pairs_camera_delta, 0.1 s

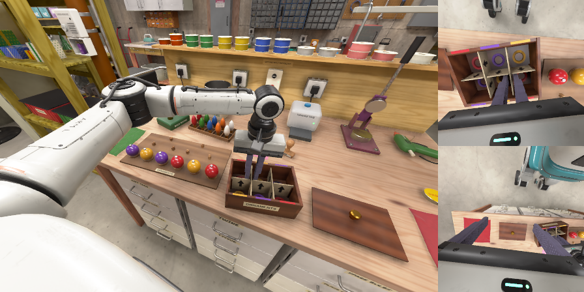R 337 81 112, 0 76 64, -88 -30 36, 128. L 106 101 513, 0 76 65, -98 -12 14, 16. Base. Camera 465, 0 -76 -64

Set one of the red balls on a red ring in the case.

R: position x=+0 y=+0 z=+0 | L: position x=-1 y=-19 z=-16 rotation rx=+0.0 ry=+0.0 rz=+0.1 grip=+12 | base forward=+0 left=+0 turn_left=+0.0
